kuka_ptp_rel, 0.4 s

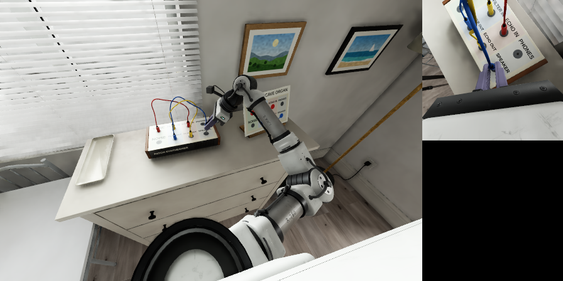R joints 77 76 -64 104 -72 93 139, 703 -124 104, 19 55 -81, 94 -33 -1, 13. Torso joints 672. Base. Head -15 47. Camera 247 -20 504, 66 -17 -73, -25 -97 0

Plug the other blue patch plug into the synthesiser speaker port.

PTP_REL {A1 0.40, A2 -0.83, A3 -0.89, A4 0.34, A5 -0.80, A6 -0.49, A7 -0.54}
GRIP(0.0)
